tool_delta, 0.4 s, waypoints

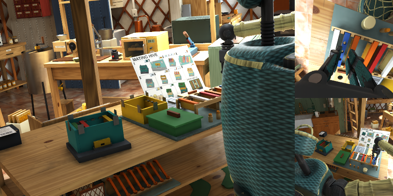R 368 505 1957, -1 100 0, -82 -1 -57, 22. Base. Camera 654, -3 28 96, 99 10 0

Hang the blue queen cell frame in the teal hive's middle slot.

R499497504501500500500 B500500500
